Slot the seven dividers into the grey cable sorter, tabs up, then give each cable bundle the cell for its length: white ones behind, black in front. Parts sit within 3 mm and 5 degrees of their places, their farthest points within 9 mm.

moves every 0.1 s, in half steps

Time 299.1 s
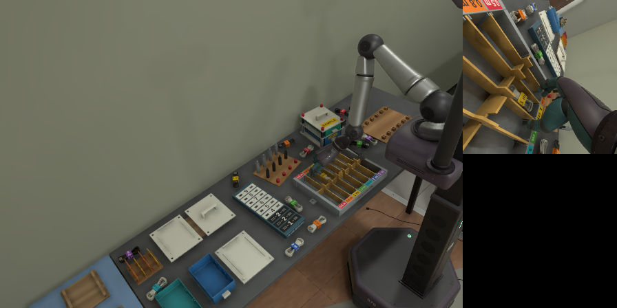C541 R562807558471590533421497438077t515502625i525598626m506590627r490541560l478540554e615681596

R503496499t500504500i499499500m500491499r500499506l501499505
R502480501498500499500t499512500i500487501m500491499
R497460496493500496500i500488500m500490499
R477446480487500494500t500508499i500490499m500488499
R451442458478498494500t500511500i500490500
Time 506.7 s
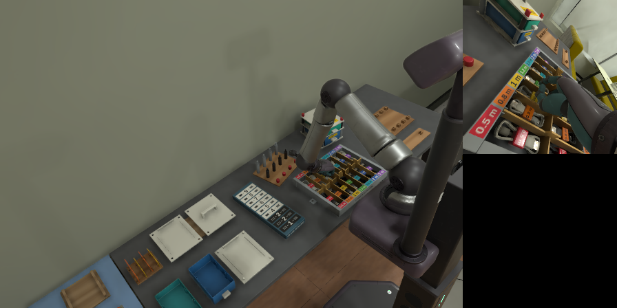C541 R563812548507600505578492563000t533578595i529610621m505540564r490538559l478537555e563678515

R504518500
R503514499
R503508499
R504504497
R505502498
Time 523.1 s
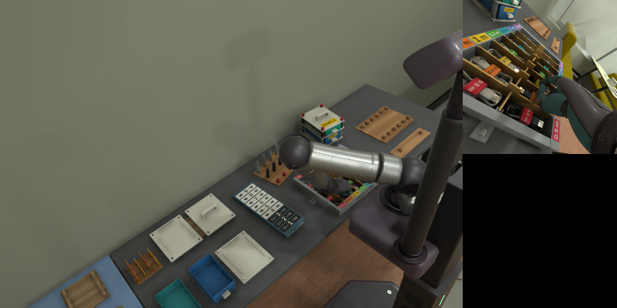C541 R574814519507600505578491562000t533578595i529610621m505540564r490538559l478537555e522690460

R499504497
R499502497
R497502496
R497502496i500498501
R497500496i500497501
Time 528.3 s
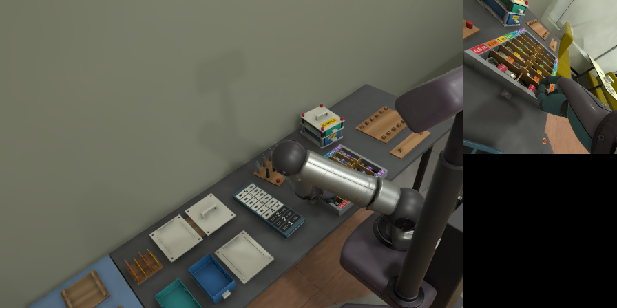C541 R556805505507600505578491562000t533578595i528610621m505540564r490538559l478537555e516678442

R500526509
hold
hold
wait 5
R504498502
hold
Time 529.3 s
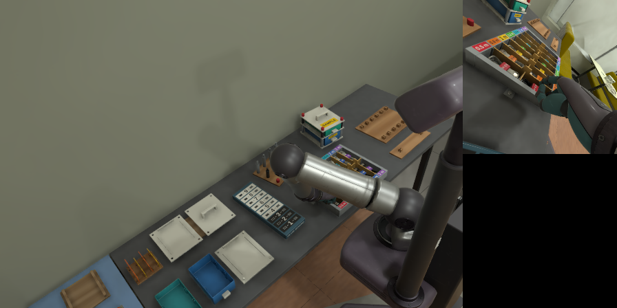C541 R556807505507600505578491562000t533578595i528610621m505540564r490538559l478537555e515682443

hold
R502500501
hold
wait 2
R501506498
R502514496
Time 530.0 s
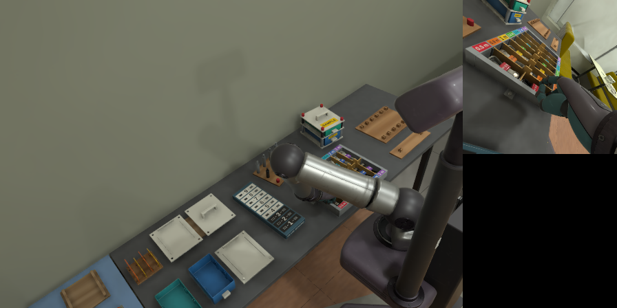C541 R556808505507600505578491562000t533578595i528610621m505540564r490538559l478537555e515682443

R502522496
R501526498
R503526499
R502522501
R503518499
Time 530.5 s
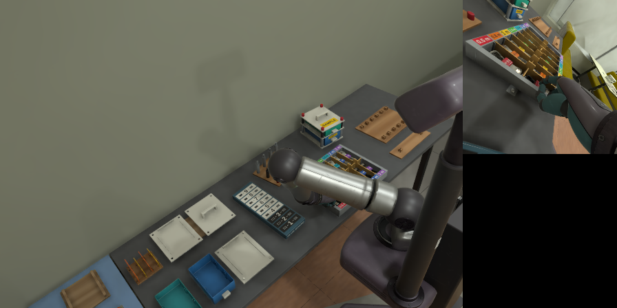C541 R556812505507600505578491562000t533578595i528610621m505540564r490538559l478537555e513687444

R503514499
hold
R503504499
R504502497
hold
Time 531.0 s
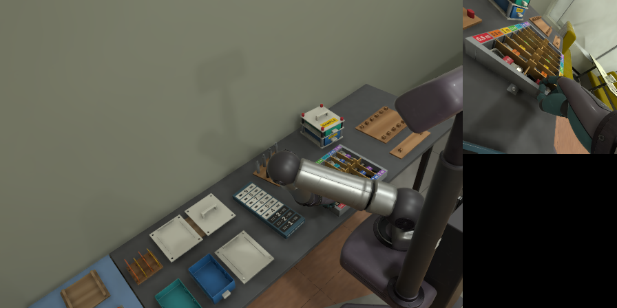C541 R556814505507600505578491562000t533578595i529611621m505540564r490538559l478537555e513689443

hold
R505500498i500499501
R505498498
R504494497
R503488499i500498501
R503478499
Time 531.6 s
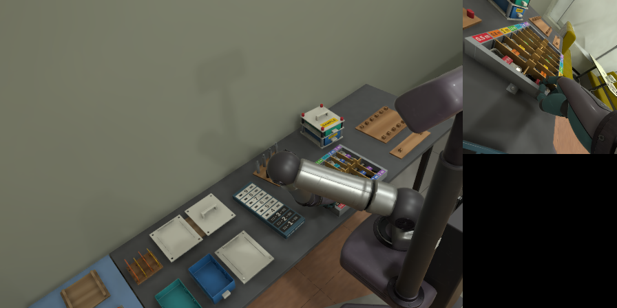C541 R556813505507600505578491562000t533578595i529610622m505540564r490538559l478537555e513688443

R503466499i500499500
R503460499i500501499
R503468499
hold
hold
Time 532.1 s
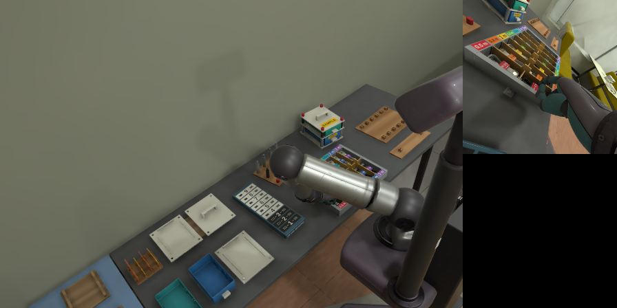C541 R556807504507600505578491562000t533578595i529610621m505540564r490538559l478537555e514682442

hold
hold
R505484507e508484506
R511472519e515474514
R526472553e525478541
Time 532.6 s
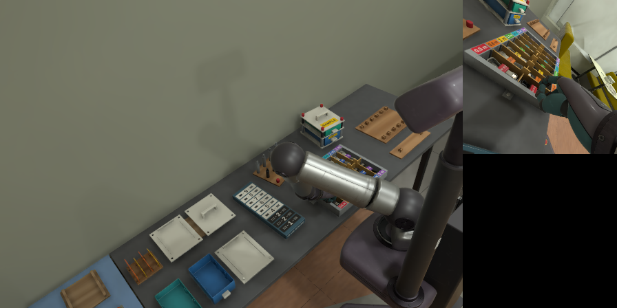C541 R557805506507600505578491562000t533578595i529610621m505540564r490538559l478537555e515680443

R539482584e531492569
R550490611e541504593
R558494624e549508604
R560496629502500501500e556512605
R561498630e563514604
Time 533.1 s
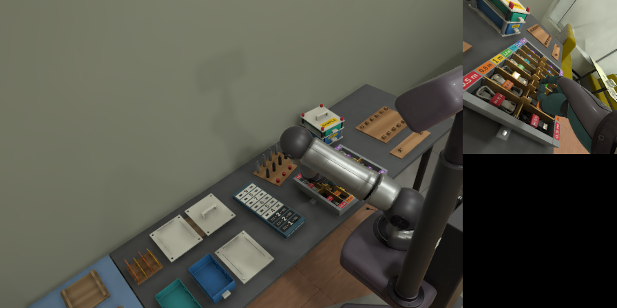C541 R566803528507600505578492562000t533578595i529610621m505540564r490538559l478537555e523680460

R561498630e571516601
R561498630e577516598
R561498630e581518593
R559502626e584522588
R550514607
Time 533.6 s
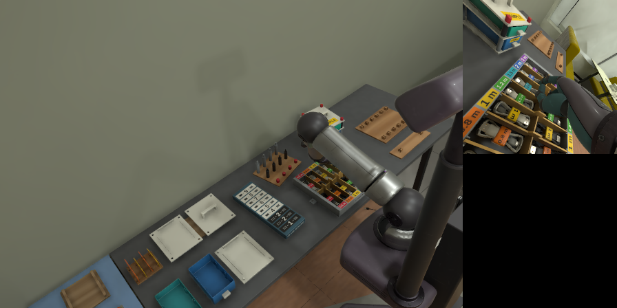C541 R577804553507600505578492562000t533578595i529610621m505540564r490538559l478537555e539683479

R538530581
R526544548
R513548524
R505542509
R504532502
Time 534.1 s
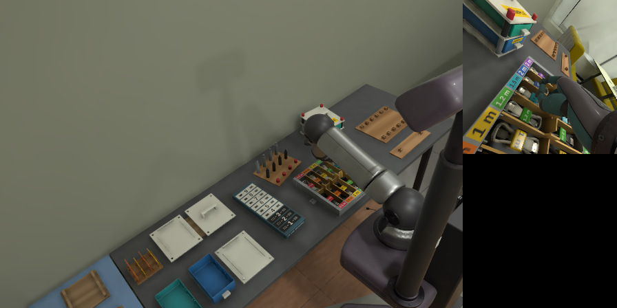C541 R581812562507600505578492562000t533578595i529610621m505540564r490538559l478537555e545692487

R502522501
R501514498
R500508496
R499504493
R498502490
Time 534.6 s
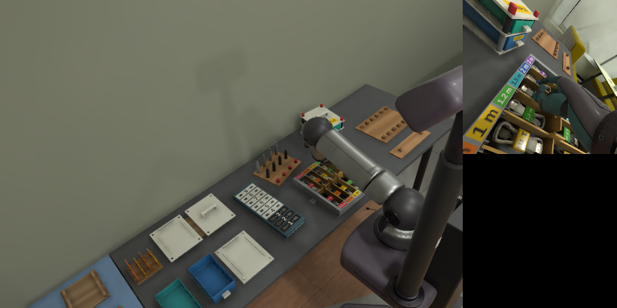C541 R581814562507600506578491562000t533578595i529611621m505540564r490538559l478537555e544695487

R498502490
R498500490i499498501
R498500490i499497502
R497498492i498496502
R498494495i498495502
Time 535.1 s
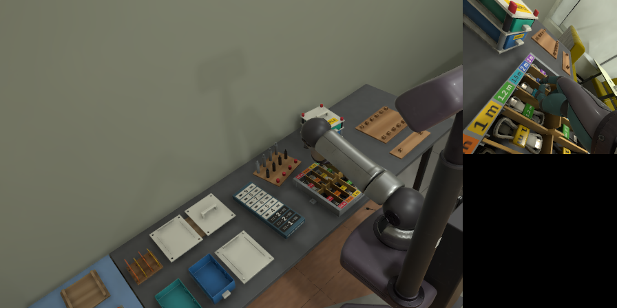C541 R580814560507600506578491562000t533578595i529612621m505540564r490538559l478537555e543695486

R499486497i498496502
R501480498i499496502
R504490500
R506504501i501500499
R505512503i501502499
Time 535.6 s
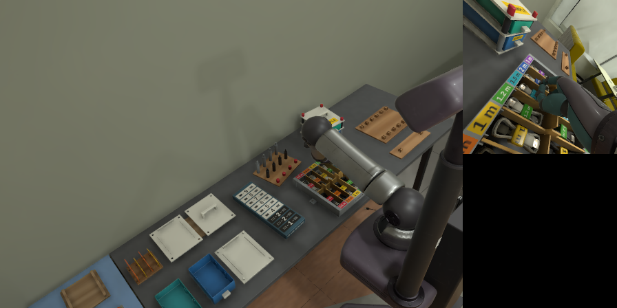C541 R581813560507600505578491562000t533578595i528608622m505540564r490538559l478537555e543693486

R504512502
R502508501
R504504502
hold
R505502503i500501499
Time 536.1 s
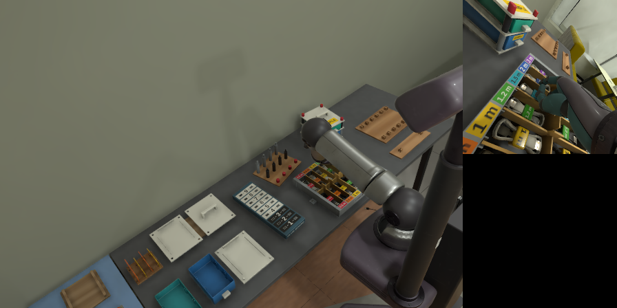C541 R581814561507600506578491562000t533578595i528610622m505540564r490538559l478537555e543695487

R507502504
Ri501501499
R506500501
R504496500
R504486500i501501500
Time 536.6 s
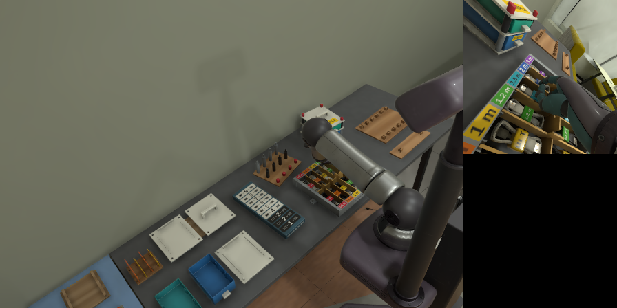C541 R582814561507600506578491562000t533578595i529610621m505540564r490538559l478537555e544695487

R503476499
R503466499
R501460498i499500500
R501468498
hold
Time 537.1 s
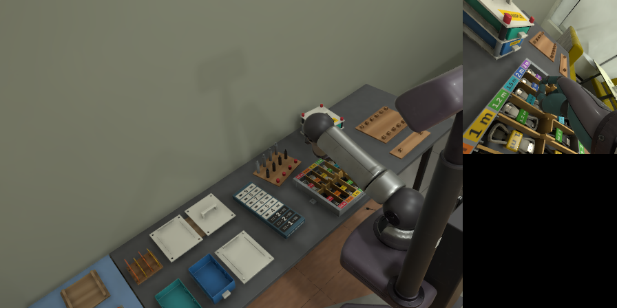C541 R582808561507600505578491562000t533578595i529610621m505540564r490538559l478537555e545690486

hold
R501496498
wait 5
R499498497
hold
hold
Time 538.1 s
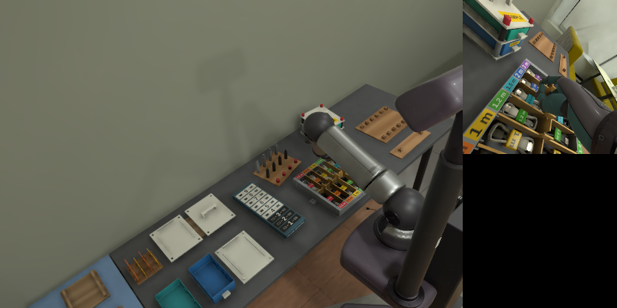C541 R581807561507600505578491562000t533578595i528610621m505540564r490538559l478537555e545689486

hold
hold
R490498493500494500500
R475498488499488502500
R449498477499476502500e472490475
R426498469496466503500
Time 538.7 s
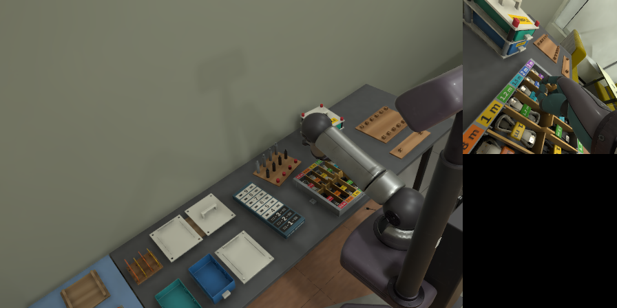C541 R577807559506600505573492568000t533578595i528610621m505540564r490538559l478537555e542688484

R412496462496460503500
R408500460496458503500
R427514467496466503500
R451530478499478502500
R476536490499488502500
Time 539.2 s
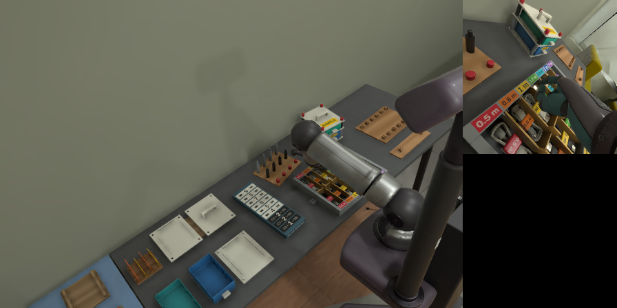C541 R562810553503600504556495583000t533578595i528610621m505540564r490538559l478537555e533688476

R487534498
R496528500
R500520500
R503514499
hold
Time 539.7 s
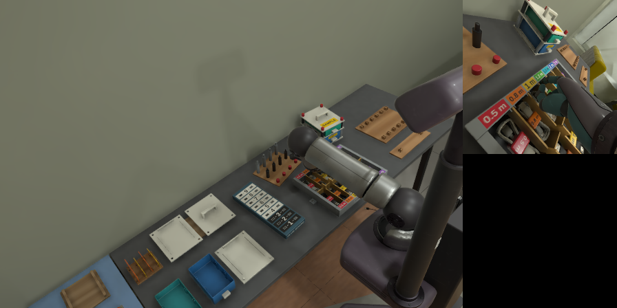C541 R561814553503600505554495584000t533578595i529611621m505540564r490538559l478537555e531693476

R505504498i500498501
R507504499
R508504497
R508504497i500498501
Ri500498501
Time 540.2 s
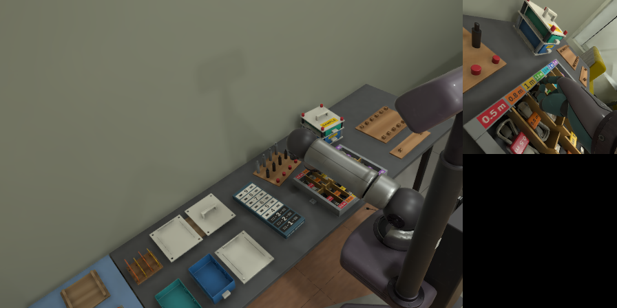C541 R561814553503600505554494584000t533578595i529610621m505540564r490538559l478537555e530694475

R506502496
R506500496
R506498496
R505496498
R505492498i499498501
R505482498
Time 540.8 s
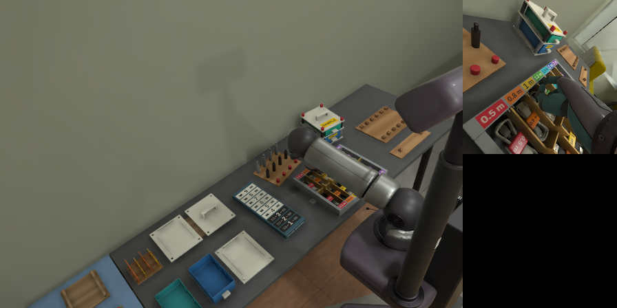C541 R562813553503600505554494584000t533578595i530609622m505540564r490538559l478537555e530693475

R504472497i498499500
R503462499
R501458498i500502499
R502466501
R501480498
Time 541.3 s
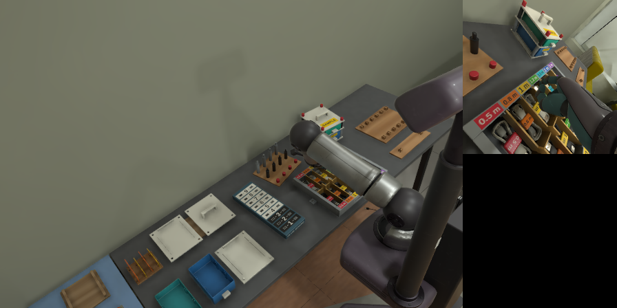C541 R562807553503600504554495584000t533578595i528610621m505540564r490538559l478537555e533687475

hold
hold
hold
R508486493
R515476483
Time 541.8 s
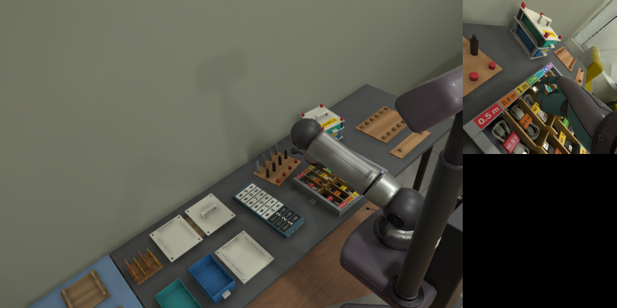C541 R562805553503600504554495584000t533578595i529610621m505540564r490538559l478537555e533685475

R538474458
R560484431
R578492409
R583500403
R572512415e438572445
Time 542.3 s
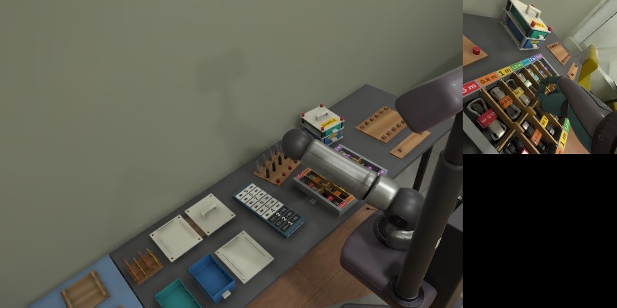C541 R574803538503600504554495584000t533578595i529610621m505540564r490538559l478537555e525687466

R556530436e450586460
R534542461e464586474
R518548482
R509548491i499498501
R505550498i498496502
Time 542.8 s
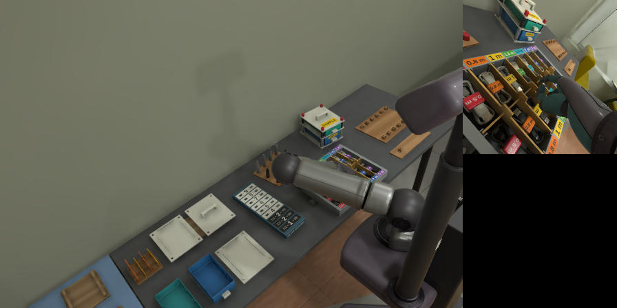C541 R579809532504600507554492584000t533578595i529617618m505540564r490538559l478537555e516703458

R502548501i497491504
R503528504
R501512498i500499501
hold
R501506494
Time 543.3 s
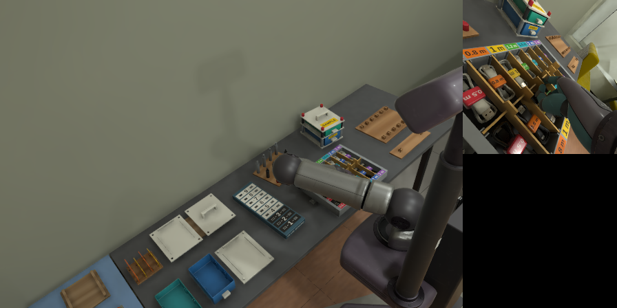C541 R579814533503600505554494584000t533578595i529612621m505540564r490538559l478537555e517707460

Ri500498500
R501504494
Ri499497501
Ri499496502
R502500496
R502498496i499494502
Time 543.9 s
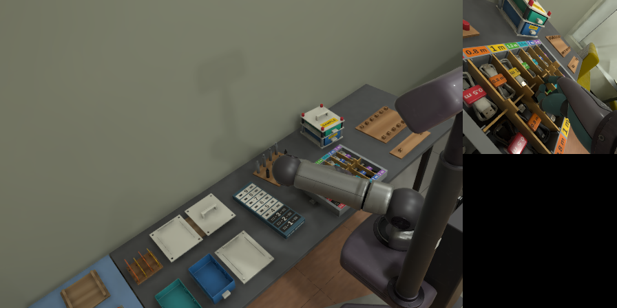C541 R579814532503600505554494584000t533578595i530613620m505540564r490538559l478537555e516707459

R502496496
R502494496i498494502
R501490498i499495502
R501482498i499496502
R503472499
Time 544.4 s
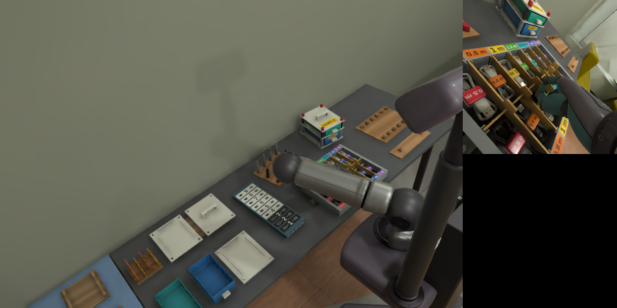C541 R579812532503600504554495584000t533578595i528607623m505540564r490538559l478537555e517705460

R503462499i500502499
R502458501
R503468499i501503499
R503480499
hold
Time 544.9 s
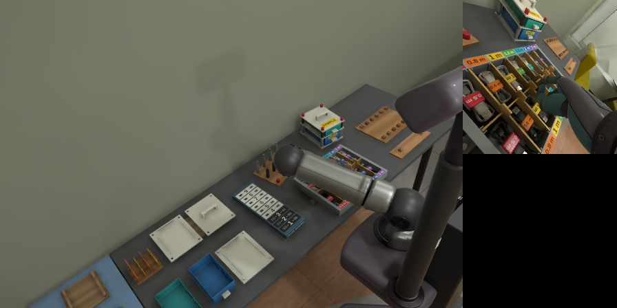C541 R579806532503600504554495584000t533578595i529610622m505540564r490538559l478537555e518697460

hold
hold
hold
R505488498500504500500
R512478499501508498500
R527478500501520498500
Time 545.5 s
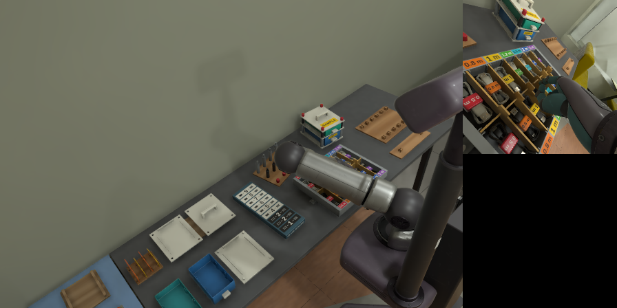C541 R580804532503600504556494582000t533578595i529610622m505540564r490538559l478537555e519695460

R542486500503530499500
R553494501504538497500
R556500503504540497500
R548516501504536497500
R538534500501528498500
